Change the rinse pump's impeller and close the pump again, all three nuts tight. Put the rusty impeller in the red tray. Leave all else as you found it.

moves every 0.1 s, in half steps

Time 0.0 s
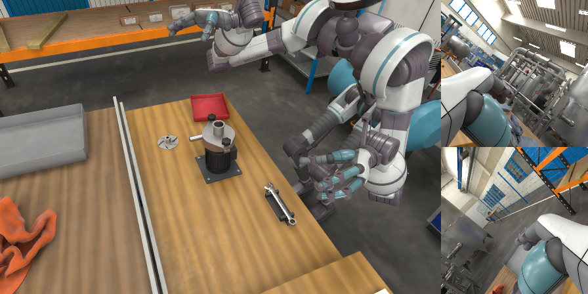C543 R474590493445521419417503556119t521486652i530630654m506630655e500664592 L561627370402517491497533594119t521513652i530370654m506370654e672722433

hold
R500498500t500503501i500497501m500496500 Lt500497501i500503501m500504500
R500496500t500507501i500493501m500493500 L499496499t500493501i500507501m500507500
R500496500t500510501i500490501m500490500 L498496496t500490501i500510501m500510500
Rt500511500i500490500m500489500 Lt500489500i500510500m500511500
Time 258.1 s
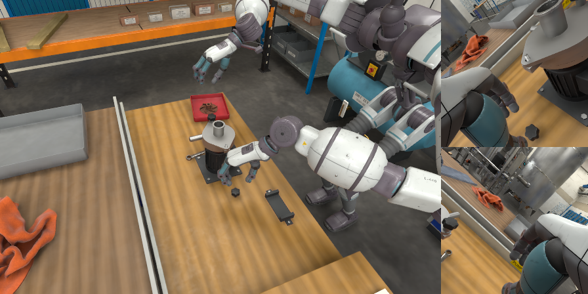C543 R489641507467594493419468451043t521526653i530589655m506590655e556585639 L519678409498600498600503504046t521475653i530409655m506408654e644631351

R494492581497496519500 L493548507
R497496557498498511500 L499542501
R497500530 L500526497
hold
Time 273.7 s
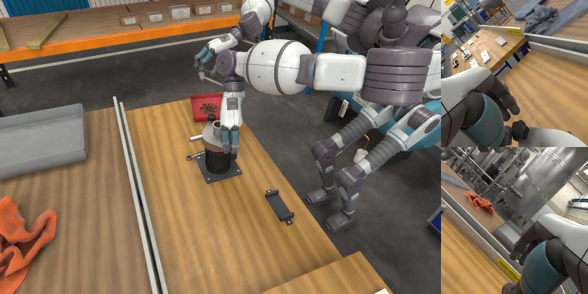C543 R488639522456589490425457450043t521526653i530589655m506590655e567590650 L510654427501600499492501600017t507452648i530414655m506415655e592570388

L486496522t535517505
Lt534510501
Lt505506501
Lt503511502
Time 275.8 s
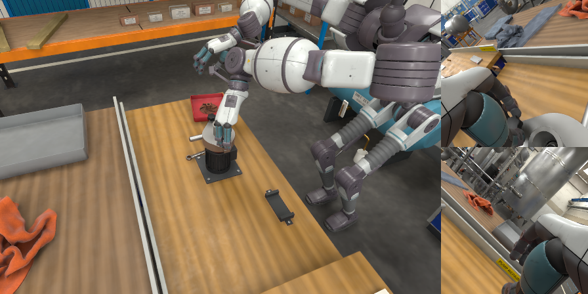C543 R487639523456589489425457450043t521526653i530589655m506590655e567590651 L507654430501600499532500595020t522462653i530423654m505423654e597566383

L503500500501594501500t503469489i499519493
L503500500501594501500t503468488m501511496e573506431
L503500500501594501500i499520493e574514432
L503500500504594501500e576514437
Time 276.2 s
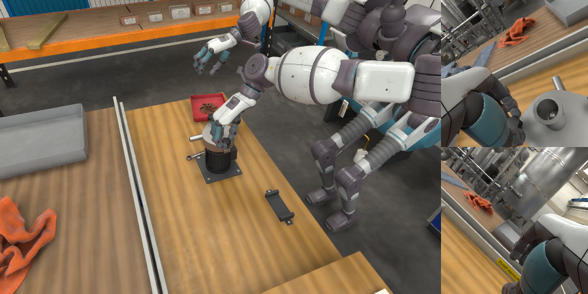C543 R487639523456589489425457450043t521526653i530589655m506590655e567590651 L508654430501600498585500553019t522462653i530423654m505423655e611566370

L501500499504592501500
L501500499503590500500e556512459
L503500497503580500500e544498472
L501500499503568500500
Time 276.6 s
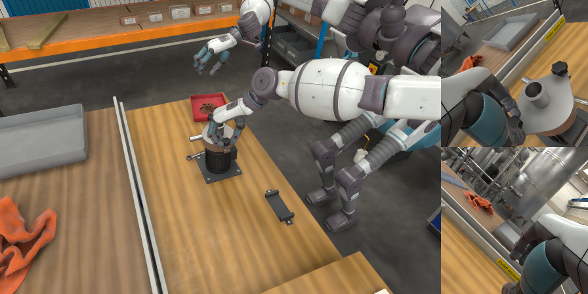C543 R487639522456589489425457450043t521526653i530589655m506590655e567590651 L508654430500600498600500492019t523462653i529422654m505423655e622568361

L501500499503560500500
L501500499503542500500e511520488
L499500499503520500500t500472490i500518494m501510496
Lt500470488i500520492m501511495
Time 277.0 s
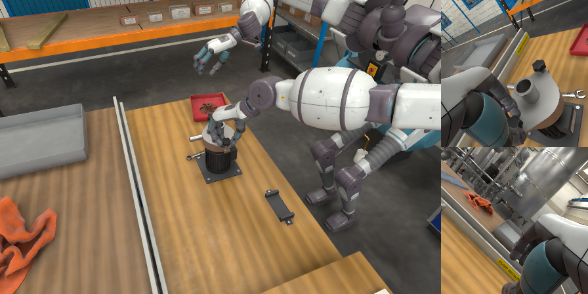C543 R487639522456589489425457450043t521526653i530589655m506590655e567590651 L509654430499600499593500463019t523462653i529422654m505423655e625571359

Lt500469488
L500500500
Li500520493
L500500500500498500500t500479493i500513496m501507497
L500498500500494500500t500495499i500503499m500502499
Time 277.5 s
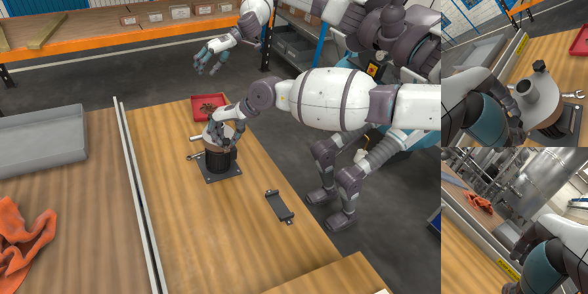C543 R487639523456589489425457450043t521526653i530589655m506590655e567590651 L508654430500600500593500463019t523462653i530422654m505423654e625571359

L500498500500494500500t500501500i499500500m500499500
Li499500500
L500500500500492500500t500501500i499499500
L500502500500470500500m500499500e494512500
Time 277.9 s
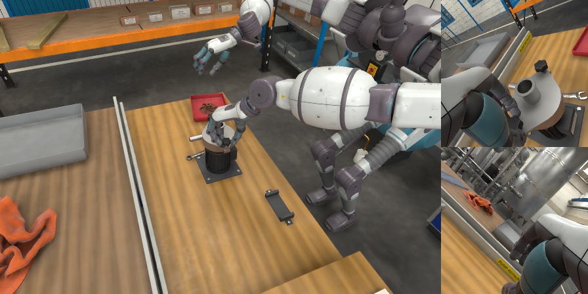C543 R487639523456589489425457450043t521526653i530589655m506590655e567590651 L508654430500600500594500467023t523465653i529421655m505422655e625570359

L499502501500448500500t500503500i500496500m500496500e490538496
L499502501500434500500t500506499i500493499m500492499e486554495
L497502500499424501500t499505500i501493500
L497500500499414501500i500497500m501496500
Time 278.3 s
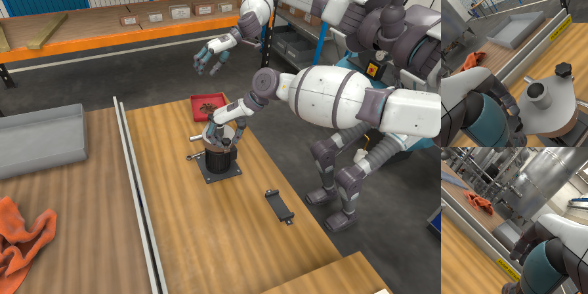C543 R487639522456589490425457450043t521526653i530589655m506590655e567590651 L508654430500600500599500511035t523469653i529414654m505415654e621578359

L497498503497408500500t499500500
L497500503499406499500i500502500m501501501e426490555
L496500502499406499500i500501500
L497500500497406497500e420486571
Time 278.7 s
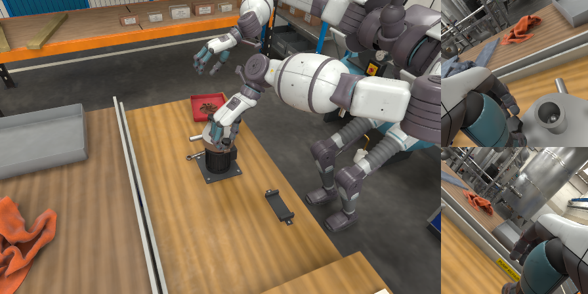C543 R487639523456589489425457450043t521526653i530589655m506590655e567590651 L507654430499600501571500571035t522470653i530415654m506414655e608577369

L499502499497406497500e425480575
L499500499497406497500
L500502500497406497500e435478579
L499498499497414497500t500499500i500501500m500503499e444448584
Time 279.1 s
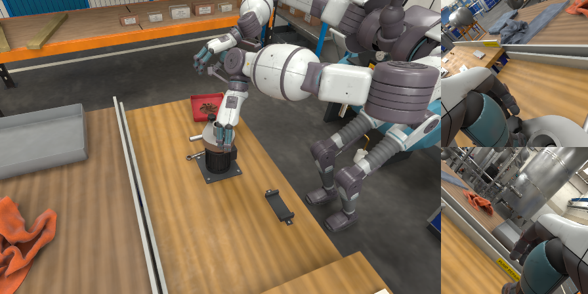C543 R487640523456589490424457450043t521526653i530589655m506590655e567591651 L507654430499600501518499598035t522470653i530415654m506415655e594575383

L500496500497448497500t500496500i500504500m500506499
Lm500505500
Lt500497500i500504500m500504500
Lt500497500i500504500m500504500
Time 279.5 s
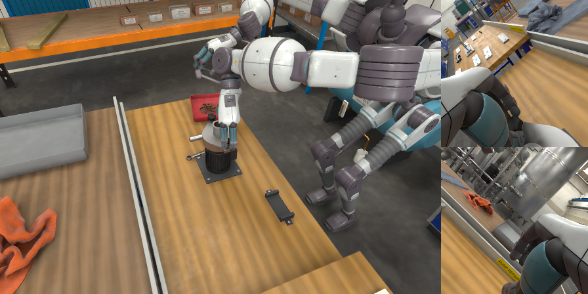C543 R487639523456589489425457450043t521526653i530589655m506590655e567590651 L507654430500600500487500599026t522466653i529419654m506420654e590570390

Lt500497500i500504500m500505500
Lt500502500i500504500m500499500
L500500500t500494499i500503499m500502499
L500500500500510500500t502482495i500511496m500506497e504490498
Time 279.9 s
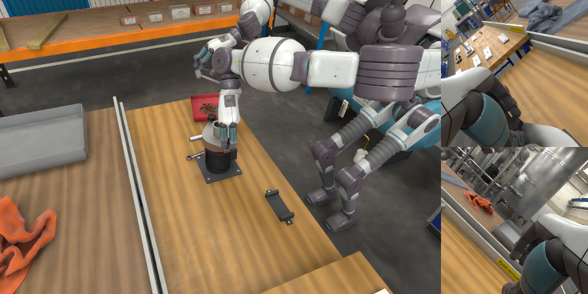C543 R487639523456589489425457450043t521526653i530589655m506590655e567590651 L507654429500600500487500599024t521466653i530421655m506421654e590570390

L499500501500544500500t503472491i500517494m500509496e524478479
L500500503500580500500t502479494i500513496m500507498
L501500501500598500500t502478493i500514495m501508497e562480437
L501500501501600501500t500480494i499513496
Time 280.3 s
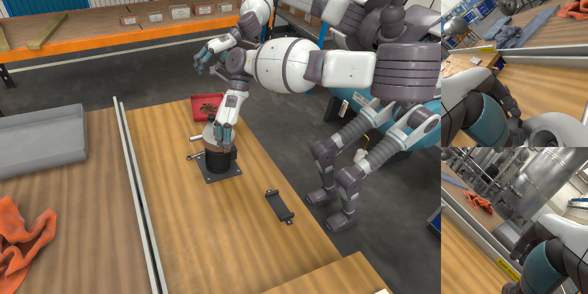C543 R487639523456589489425457450043t521526653i530589655m506590655e567590651 L507654430501600499535501594019t524462653i530422654m505423654e598566383

L501500501501600501500t499477492i499516495m501508497e575500425
L501500501501592501500t499474491i499518494m501508497
L501500501501558501500t498471489i500520493m501509496e550502456
Lt496471489
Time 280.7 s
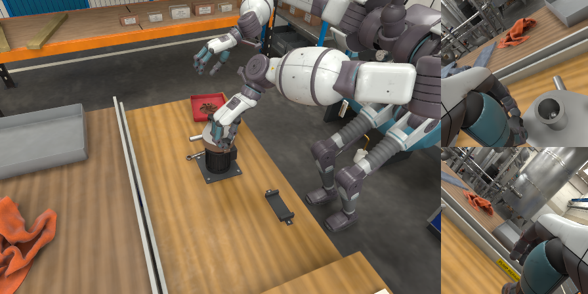C543 R488639522456589489425457450043t521526653i530589655m506590655e567590651 L508654430500600498581501558018t528461653i529421654m506425654e610566371

Lt494472489i500521492
hold
L499500501503510500500
L499500501501544499500t493472490
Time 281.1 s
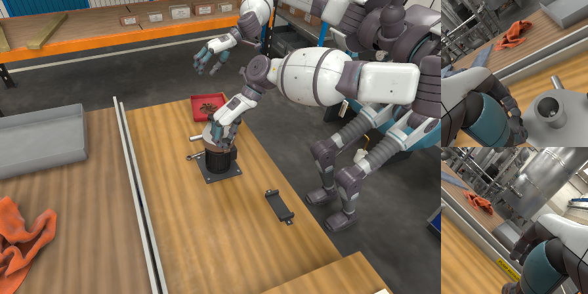C543 R487639523456589489425457450043t521526653i530589655m506590655e567590651 L508654430500600499583500555017t528461652i530422654m506425653e611566370

L500500503500576500500e553514456
L501500501501584501500t491472490i499520493
L501500501503580500500e547500469
L501500501503560500500
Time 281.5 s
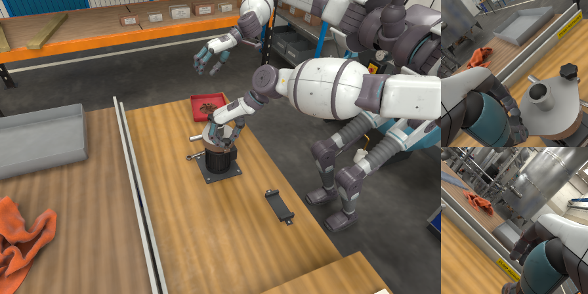C543 R488639522456589489425457450043t521526653i530589655m506590655e567590651 L508654430500600499600500505016t530460653i529421654m505425653e621568362

L500500503501532501500t488474489i500522492
Lt486474489m501507497
hold
Lt484474489
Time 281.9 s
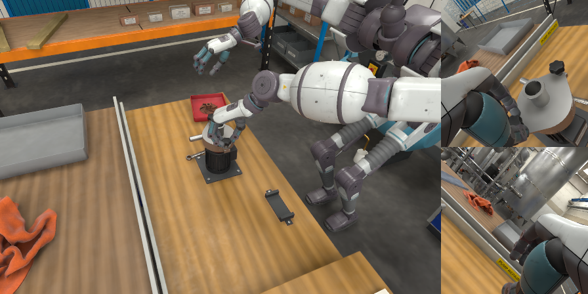C543 R487639522456589489425457450043t521526653i530589655m506590655e567590651 L508654430499600499600501492016t531460652i529421654m505426653e623568361

L500500503500516500500e500492503
L500500503500538500500t483474489e506490500
L500500503500554500500
L500500503501544499500t481474489
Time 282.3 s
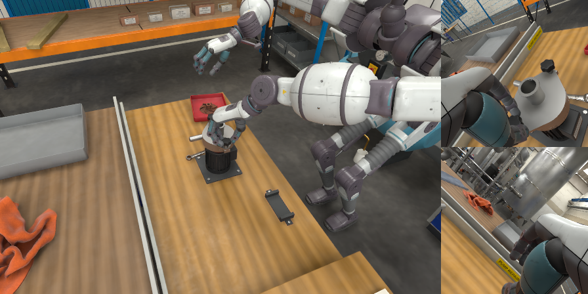C543 R487639522456589489425457450043t521526653i530589655m506590655e567590651 L508654430499600499597501476015t531459652i529421654m505426653e624567360

Le503504497
L500500503500508500500
L500500500
Li500518493m502509496
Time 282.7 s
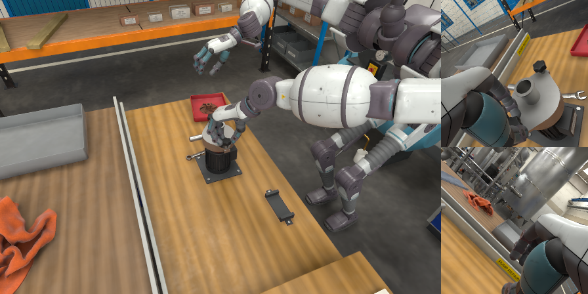C543 R487639523456589489425457450043t521526653i530589655m506590655e567590651 L508654430499600500593501463015t529460652i530424654m505425653e625568360

Lt490477491i500517494m501508497
L499500499500500497500t493490497i500508498m501504499
L500500500500496497500t499500500i499500500m499500500
Lt499501500i499499500m500499500
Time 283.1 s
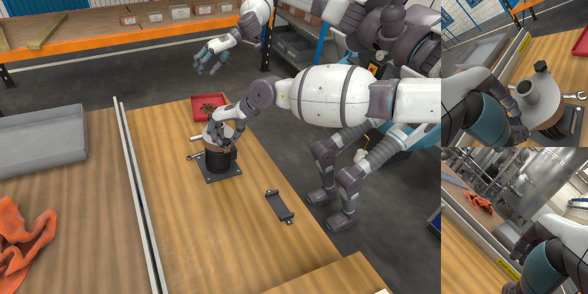C543 R487639523456589489425457450043t521526653i530589655m506590655e567590651 L508654430500600500594500465016t530461653i530423654m504425654e624567360

L501502499500498500500
L501502499500484500500t499500500i500499500m501499500e501512496
L501502499500460500500t499502500i500498500m500498500e497526495
L500502500500444500500t497506500i500494500m500493500e488546495
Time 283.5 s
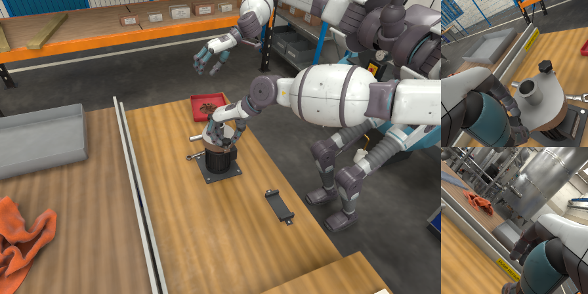C543 R487639523456589489425457450043t521526653i530589655m506590655e567590651 L508654430500600500598500479021t530462653i530421654m504422654e624570360

L497502500500432500500t494508500i500492500m501491500e479550500
L497500500500420500500t494506500i500492500
L496498502497412500500t495503500i500498500m501497500
L497498503497408500500t497501500m501501500e432484552
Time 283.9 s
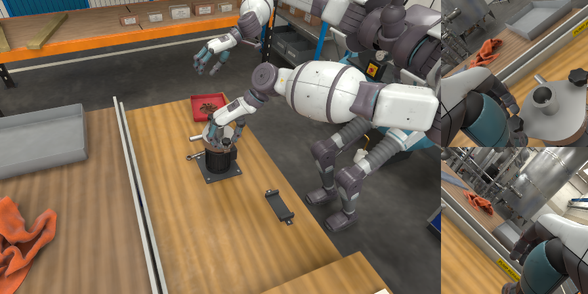C543 R487639522456589490425457450043t521526653i530589655m506590655e567590650 L508654430500600501594500533036t524469653i530413654m505413654e618576362

Re500500500 L496500504497406500500t498500500
L496500502497404500500
L497498500496404499500e420486574
L499502499497406497500t499500500e423492576
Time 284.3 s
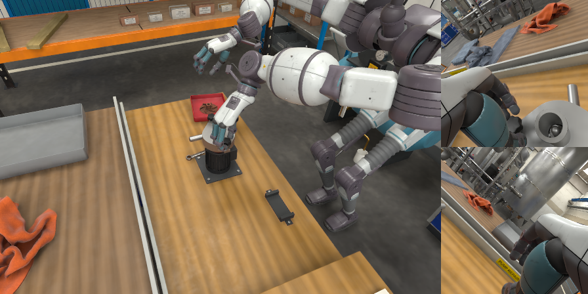C543 R487639523456589490425457450043t521526653i530589655m506590655e567590651 L508654430499600501552500586035t522469653i530414654m506415654e603573375

L497498500497406497500e432496573
L500502500497406497500e436482580
L499500501497426497500t500498500i500502500m500503500e453466570
L499496501499464499500t500496500i500503500m500504500
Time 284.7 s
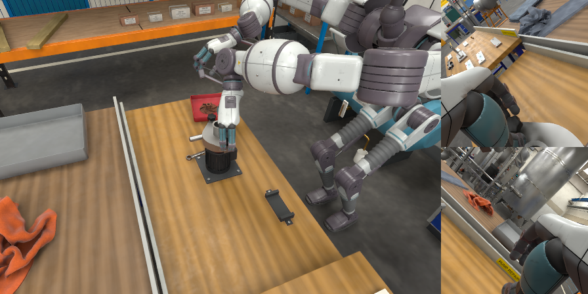C543 R487640523456589490424457450043t521526653i530589655m506590655e567590651 L507655429500600500491500600033t521468653i530415654m506415654e591570389

Li500504500m500504500
Lt500497500i500503500m500504500
Li500504500m500504500
Lt500502500m500504500
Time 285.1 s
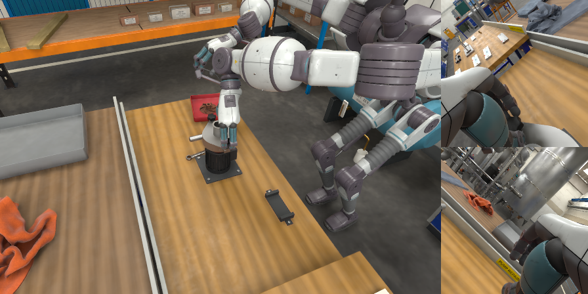C543 R487639522456589489425457450043t521526653i530589655m506590655e567590651 L507654430500600500487500599025t521465653i530419654m506421654e590569390

Li500504500m500504500
Lt500501500i500499500m499500500
L500500500500516500500t501488497i500506498m500503498
L500500503500546500500t502476494i500513496m500507497e523484478
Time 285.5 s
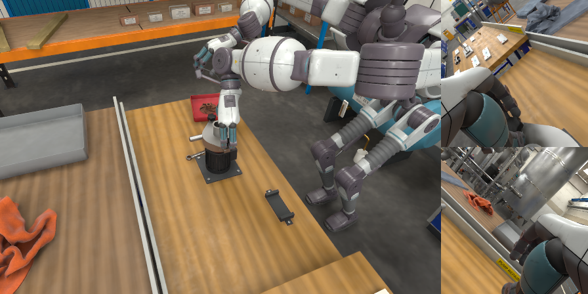C543 R487639522456589489425457450043t521526653i530589655m506590655e567590651 L507654429500600500489500599025t521467653i530420654m506422655e590569390

L501500501500568500500t503469490i500519494m501510496
L501498501500576500500t502475492i499516495m501509497e547480454
L500500500500578500500t499473490i499519493m501509496
L499500501501578501500e556496443
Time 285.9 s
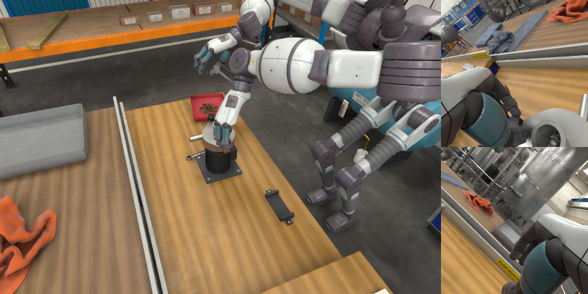C543 R488639523456589489425457450043t521526653i530589655m506590655e567590651 L508654430501600499542501591017t529460652i529422654m505425653e599565381

L499500501501562501500t493475491m501507497
L499498501501532501500t490476491i500520493
Lt487476491m501505498
hold
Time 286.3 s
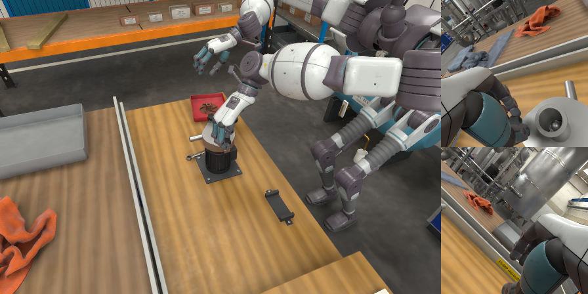C543 R487639522456589489425457450043t521526653i530589655m506590655e567590651 L508654430501600499565501576015t533459652i530422654m505426653e605565375

L499500501501502501500t485476491
hold
Lt484477490
L499500501500522500500e516500485
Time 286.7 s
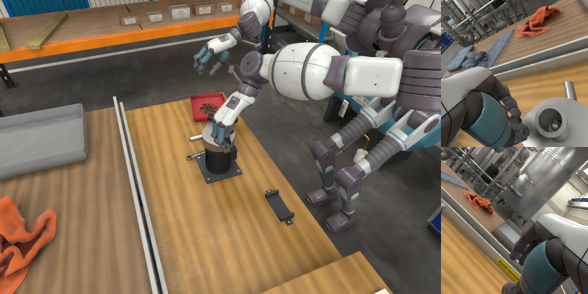C543 R487639523456589489425457450043t521526653i530589655m506590655e567590651 L508654430500600499565501576014t532459652i530422654m505425653e605565375

L501500501501560499500t483477490m502507497e549500458
L503500500503588500500
L507500498503598500500t483478491i500515494m502510496e576518437
L508498494501578501500t495478491m501509496
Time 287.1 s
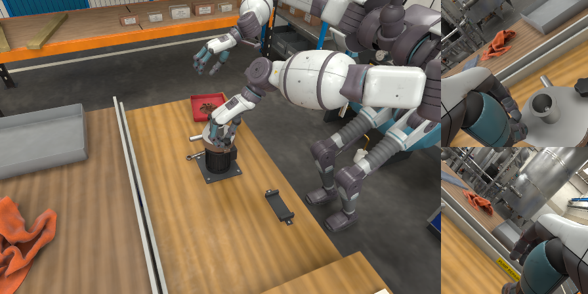C543 R487640523456589489424457450043t521526653i530589655m506590655e567590651 L507654431500600499591500541010t530456651i530428652m505423654e615567367

L508498491501540501500
hold
L504498493503502500500
hold
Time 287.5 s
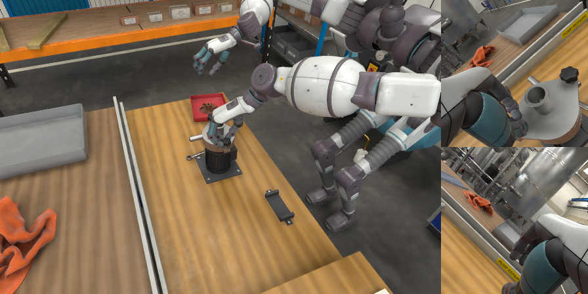C543 R487640523456589489425457450043t521526653i530589655m506590655e567590651 L507655431499600499599501516006t534452650i531429652m505423654e619568363

hold
L502498491501472499500t495487495i499508497m501507497
L502498491501450499500t492501500i499497500m501499499e470488524
L502498491500460500500t489516503i500486503m501491501
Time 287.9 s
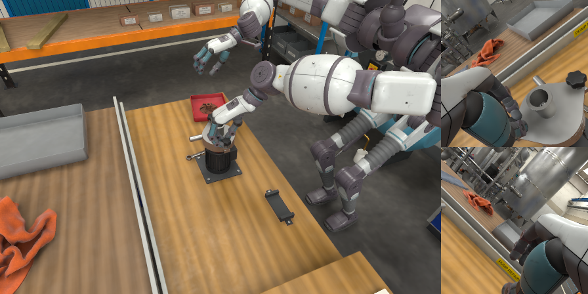C543 R487639523456589489425457450043t521526653i530589655m506590655e567590651 L507654432499600500595500532008t532453650i531429652m505421654e616568365

L504498490499482499500t489520503i500482503m500490501
Lt489521503i499482503m500491501
Lt493513501i499492501
Lt498504500i499498500m500499500
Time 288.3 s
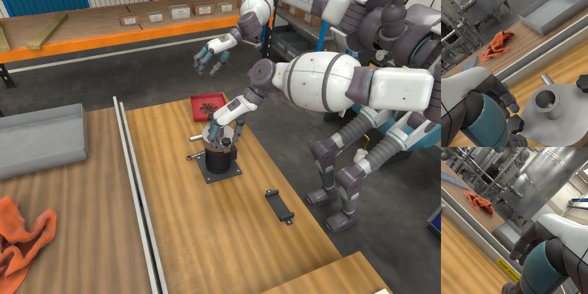C543 R488639522456589489425457450043t521526653i530589655m506590655e567590650 L508654430500600500592500539045t520475654i530409655m506410655e616567366

Lt501499500
Li500501500
Lt501498500
L500500500500502500500t501497500i500502500m500502500
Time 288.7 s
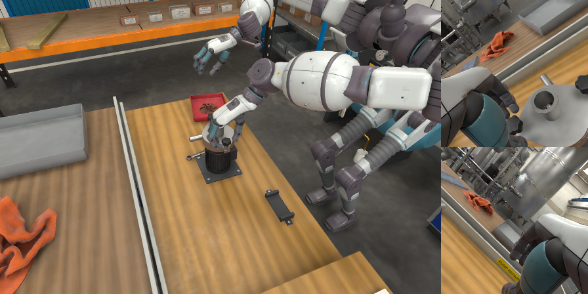C543 R487639523456589489425457450043t521526653i530589655m506590655e567590651 L508654430500600499592500539044t521474654i529410655m506410655e615567366

L500500500500512500500m500501500
L501500501500524500500t501491499i500506499m500503499
L501500501500520500500t500499500i500503500m500502500
L500502500501510501500t500497500i500505500m500505500
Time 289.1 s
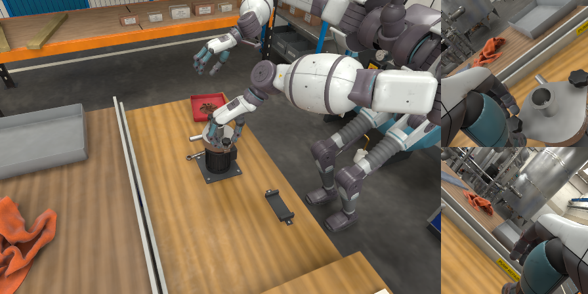C543 R487639523456589489425457450043t521526653i530589655m506590655e567590651 L508654430500600499596500528034t522468653i529415654m506413654e617568365

Lt500497500i500504500
L500500500t500496500i500506500m500505500
Lt500496500i500505500m500505500
Lt499496500i500505500m500505500
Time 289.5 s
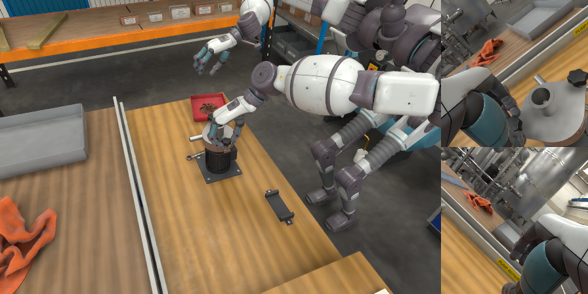C543 R487639523456589489425457450043t521526653i530589655m506590655e567590651 L508654431500600500596501527026t522466653i529420655m506419655e618568364

Lt499496500i500503500m500505500
Lt500497499i500504499m500502499
Lt502483495i500512496m500505497
L500502500500506500500t503470489i500520492m501509495
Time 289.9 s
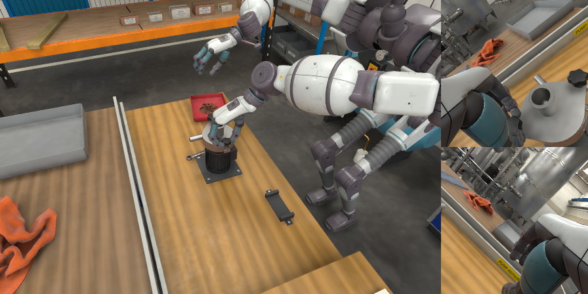C543 R487639523456589489425457450043t521526653i530589655m506590655e567590651 L508654431500600500596501526021t522463653i530422654m506421654e618568364

L503500500500534500500t504464486i500524491m501512495e519502488
L503500500500562500500t504466486
L503500500500570500500t502466487e529498483
L501500499500566500500t499467487
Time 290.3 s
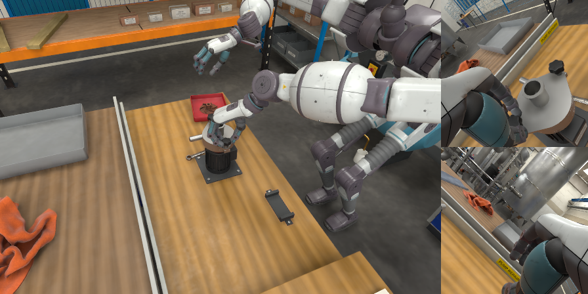C543 R487639522456589489425457450043t521526653i530589655m506590655e567590651 L508654430499600499599500487016t530460652i531422655m506424653e623569361

L500498503501554501500i498525490e514504491
L500498503503530500500t492469487m501508497
L502498504
hold
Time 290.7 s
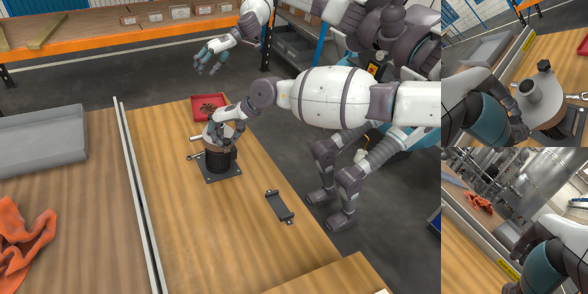C543 R487639522456589489425457450043t521526653i530589655m506590655e567590651 L508654430499600500595501469015t532459652i531422655m505426653e625569360

Lt488469487
L502500504500496500500t495482494i499516495m501504498
L502500504500478500500t499497499i500503499m500501499
L500500506499468499500t500501500i500499500m500499500
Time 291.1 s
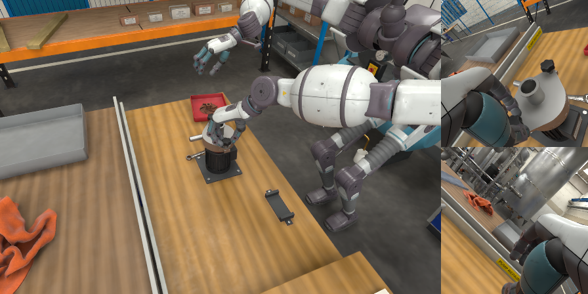C543 R487639522456589489425457450043t521526653i530589655m506590655e567590651 L508654430499600500598501479017t532461653i531421655m505425653e624568360

Le492486509
L500500503500494500500t501500500i500499500
Lt501500500i500499500m500499500
Lt501503500i500496500m500496500
